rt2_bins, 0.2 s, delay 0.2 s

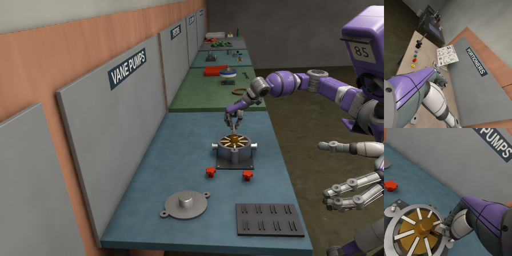R 561 -373 127, 6 -5 -100, 99 -9 6, 4, tips 14 36 125, 24 53 126, 7 56 125, -10 42 58. L 400 406 397, 95 -20 -22, -14 -95 29, 96, tips 15 12 123, 21 -106 124, 4 -106 125, -13 -107 122. Base. Camera 572 873 698, 13 -90 -42, -99 -12 -6

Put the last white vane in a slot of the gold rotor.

0 128 128 121 128 131 121 255 128 128 128 128 128 128 128 128 128 128 128 128 128 128 128 128 128 128 0 128 128 128 128 128 128 128 128 128 128 128 128 128 128 128
